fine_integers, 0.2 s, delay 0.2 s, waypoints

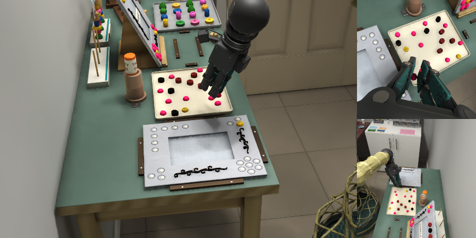R 560 40 898, 38 -18 -91, -43 -90 0, 15. Camera 409 1018 1510, 20 -79 -58, -98 -20 -6
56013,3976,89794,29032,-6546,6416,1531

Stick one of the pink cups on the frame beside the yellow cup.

52408,6480,89279,28923,-6743,6360,1340
